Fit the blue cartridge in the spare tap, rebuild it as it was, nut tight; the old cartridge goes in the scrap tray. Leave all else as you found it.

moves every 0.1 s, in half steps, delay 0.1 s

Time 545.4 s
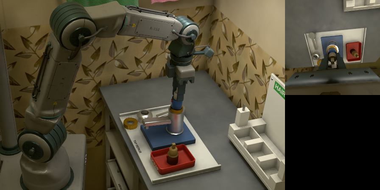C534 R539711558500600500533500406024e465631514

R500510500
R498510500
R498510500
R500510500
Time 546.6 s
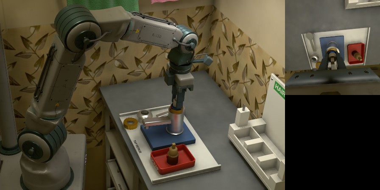C534 R539718558500600500533500406024e468631513

R500510500
hold
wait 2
R500500500
hold
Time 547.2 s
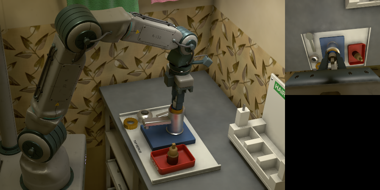C534 R539719558501600500533500406024e469631513

hold
hold
R500500500500500500518
hold
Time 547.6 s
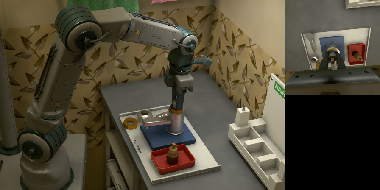C534 R539719558501600500533500406025e469632513

hold
hold
R500492500
R500470498
R498448498
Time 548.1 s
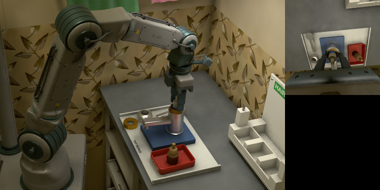C534 R539719558500600500533500406042e468631513

R494438501
R483446506
R464464512
R441482520500500502517
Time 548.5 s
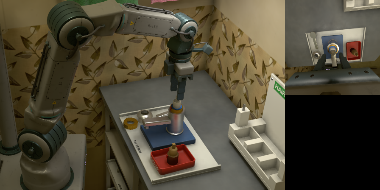C534 R537707558501600500533500406042e463630515

R416494527
R401500533
R395506534
R404518530
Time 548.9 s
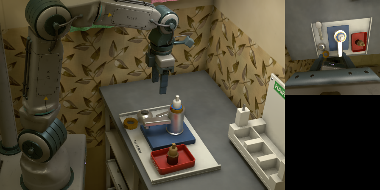C534 R523705562500600500533500406059e446627520

R425538523
R449560518500500500500
R471584509
R484600504
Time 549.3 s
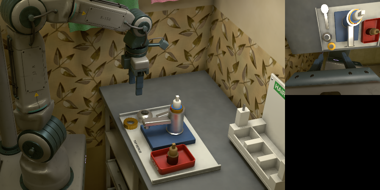C534 R504713569500600500533500406059e433627525

R494608501
R498600500
R500578500
R500550500
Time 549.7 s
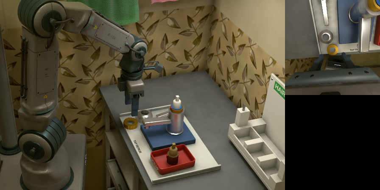C534 R502735569500600500533500406059e447627521

R500524500
Re511502493
hold
hold
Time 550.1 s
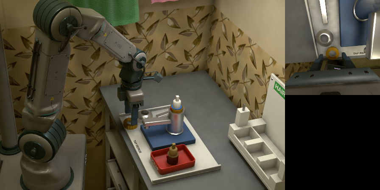C534 R502742570500600500533500406059e455628519

hold
R500510500
R500524500
R500528500
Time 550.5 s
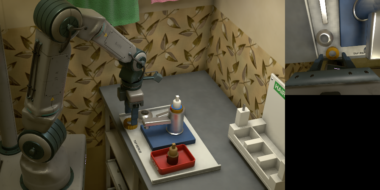C534 R502743569500600500533500406059e456628519

R500526500
R500518500
R500510500500500500460
R500502500500500500460
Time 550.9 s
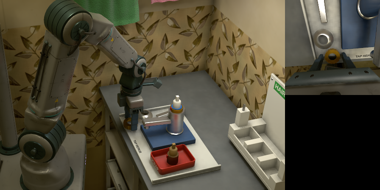C534 R502748570500600500533500406059e462630518

R500500500500500500460
R500500500500500500490
R500496500500500500490
R500474500500500500490
R500450500500496500500
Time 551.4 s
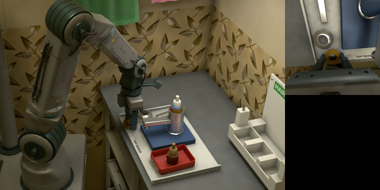C534 R502748570500600500533500406048e462630518

R500436500500472500500
R502432500500444500500
R502430500500428500500
R500430500500422500500
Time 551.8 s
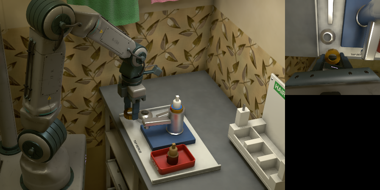C534 R502736569500600500552500414048e448627521

R500432500500420500500
R500434500500420500500
R504434499502420500500
R511434495500420500500
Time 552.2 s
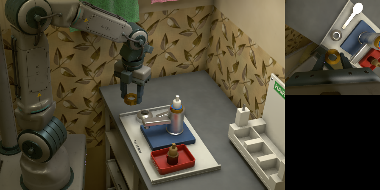C534 R502721570500600500590500457048e435627525

R523438493500420500500
R534446488500420500500
R545460483500422500500
R555472481500422500500
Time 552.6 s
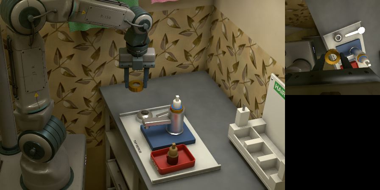C534 R506708568500600500599500514048e433627524

R563486479500420500500
R565494479500420500500
R565498479500422500500
R565500479502422500500
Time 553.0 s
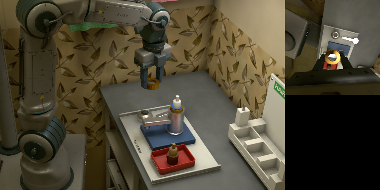C534 R519704564500600500575500566048e445627521

R563502479502422498500
R561502480502426498500
R551504482500436498500
R540512487500446500500e545510480
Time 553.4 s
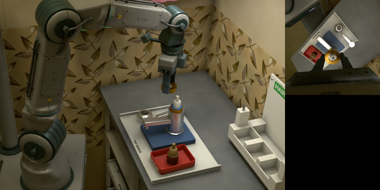C534 R533704560500600500527500596048e457628518

R523528493500458500500
R511542495502470500500
R502544500500484500500
R500538500
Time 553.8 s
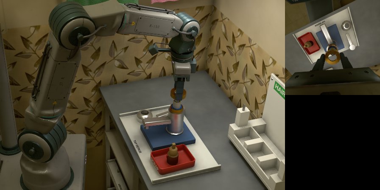C534 R539709558500600500495500600048e465630514

R500524500
hold
hold
hold
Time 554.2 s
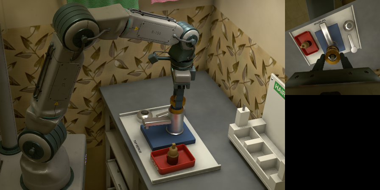C534 R539715558500600500493500600048e467631514

R498500500
R498502498
R498506498
R500512500
R500514500
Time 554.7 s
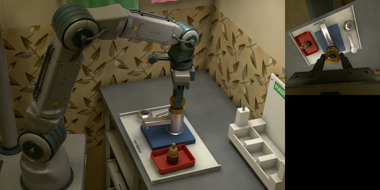C534 R538715557500600500493500600048e467631514

R500516500
R500518500
R500518500502508500500
R500510500500548500500
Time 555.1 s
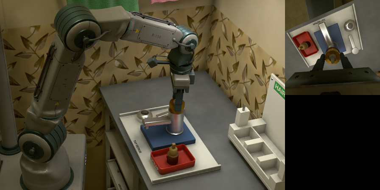C534 R538718558500600500493500600048e468631514

R500502500500594500500
R500502500500616500500
R500502500498620500500
R500502500498620500500
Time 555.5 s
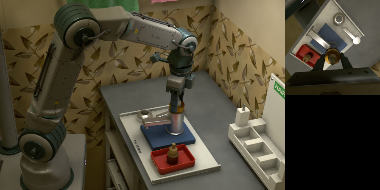C534 R538720558500600500548500588048e467631516

R500502500498620500500
R500502498498620502500
R500502498498620502500
R500502498498620502500
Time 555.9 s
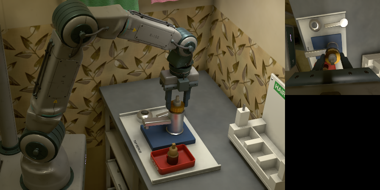C534 R538720558501600501598499519048e466631518

R500502498498620502500
R500502498498620502500
R500502498499620504500
R500502498499620504500
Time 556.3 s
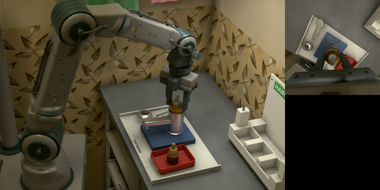C534 R539720558501600500577499436048e465630520

R500502498500620502500
R500502498500618502500
R500502498500618502500
R500502498500620502500
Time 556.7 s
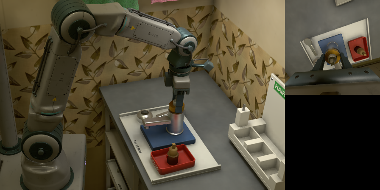C534 R539720558501600500500500400048e465630522

R500502498500620502500
R500502498500620502500
R500502498500620500500
R500502498500620500500
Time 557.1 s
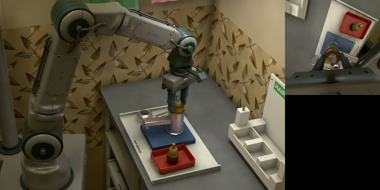C534 R539720558500600500423500436048e464630523

R500502498500620502500
R500502498500620502500
R500502498498612500500
R500502498498570502500
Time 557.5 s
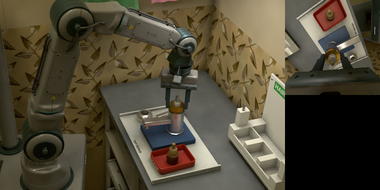C534 R538720558500600500402500519048e463630524

R500502498500526502500
hold
hold
R500500500500500500500
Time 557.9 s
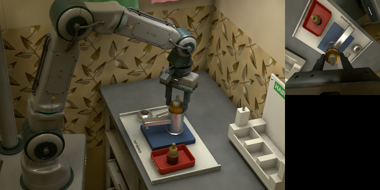C534 R538720558501600500412500548048e463630525

hold
hold
hold
R500500500500498500510
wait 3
R500500500500482500500
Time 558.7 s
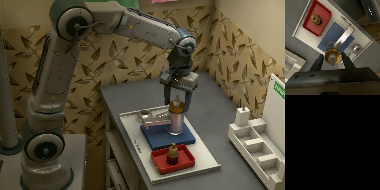C534 R538720558501600500412500548058e463630525

R500502498500436502500
R500502498500398500500
R502500500500382500500
R500498500500378500500
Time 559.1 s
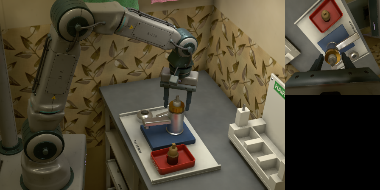C534 R538721557500600500400500509058e463630524

R500500500500378500500
R500500500502378500500
R500500500502378500500
R500500500500380500500
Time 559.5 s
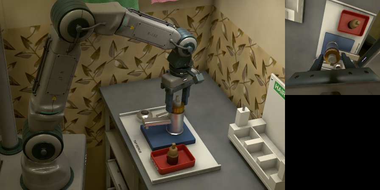C534 R538720558500600500431500427058e464630523

R500500500500380500500
R500500500500378500500
R500500500500378500500
R500500500500378500500
